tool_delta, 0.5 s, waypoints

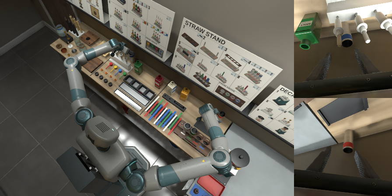R 491 1298 511, 56 81 17, -29 0 96, 74. L -169 1296 1129, 38 81 45, -77 0 64, 74. Base. Camera 1488, -1 89 46, 100 2 0

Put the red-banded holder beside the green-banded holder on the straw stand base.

R490503505496499495500 L500501500 B500500500
